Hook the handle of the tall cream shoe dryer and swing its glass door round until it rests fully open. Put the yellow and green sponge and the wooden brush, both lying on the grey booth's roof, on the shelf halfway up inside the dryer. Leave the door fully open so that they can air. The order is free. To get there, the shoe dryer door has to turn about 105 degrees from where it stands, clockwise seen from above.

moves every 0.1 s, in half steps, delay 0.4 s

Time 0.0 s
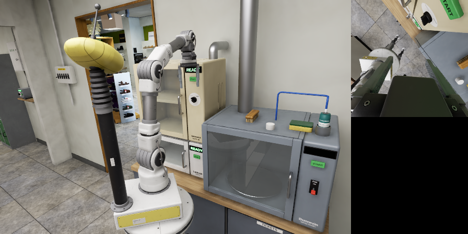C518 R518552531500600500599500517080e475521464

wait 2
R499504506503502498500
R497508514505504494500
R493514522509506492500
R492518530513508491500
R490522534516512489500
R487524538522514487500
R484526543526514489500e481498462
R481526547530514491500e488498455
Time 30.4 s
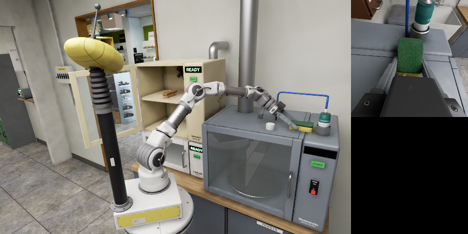C518 R646602488566559453442500419052e522554498

R492454506
R490448507
R493460505
R497482502
hold
hold
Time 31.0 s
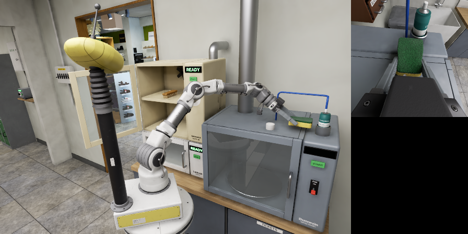C518 R645595489566559453442500419051e520552498

R468494510500494500500
R434488521500486500500
R407482531500480500500
R400486531498478501500e399428470
R394488533498478501500
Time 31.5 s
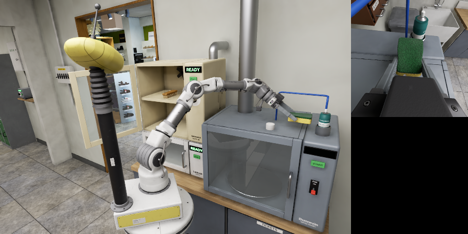C518 R644592489566559453442500419051e520551497

R392488534501478502500
R393490535501478502500
R396490533499478503500
R395490534498478501500
R395490534498478501500
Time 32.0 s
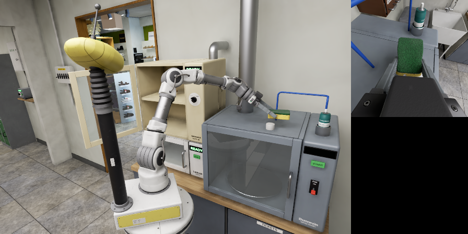C518 R618588497574558466458500409051e496534492

R393492535498476501500
R393492535499478503500
R393490535501478502500
R393490535500478500500
R392490531498478501500
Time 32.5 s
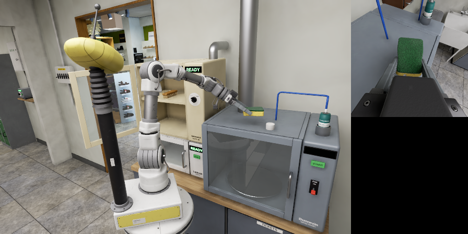C518 R590585507579559482479499402051e476522472

R392490531498478501500
R392490531501478502500
R391490532501478502500
R389490533499478503500
R392490534498478501500
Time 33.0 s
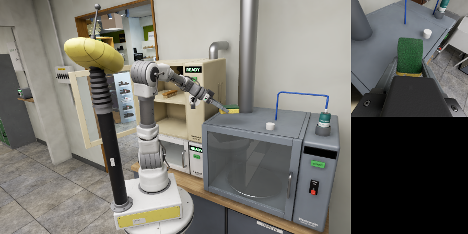C518 R562583516580559499500499400051e473520446

R391490539498476501500
R393490543499476503500
R396490550499476503500
R399490558501476502500
R405490566501474502500
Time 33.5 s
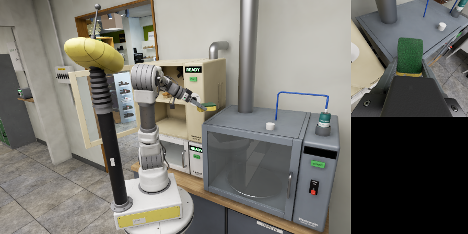C518 R533581525579560516521499402051e474522432

R411490572500474500500
R419492583500474500500
R426494593501472502500
R441494602501472502500
R456494606503474501500
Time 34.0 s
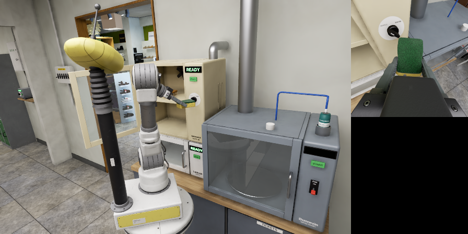C518 R507578539572560534543499410051e474522435

R473496611502476499500
R489498617502474499500
R510498612502476499500
R526496608502478499500
R540496604502480499500
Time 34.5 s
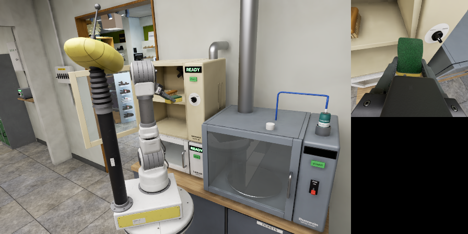C518 R491576566562560550563500422051e470520450

R548500593502482499500
R551510574502486499500
R544520557502488499500
R532526536
R521528520503496501500
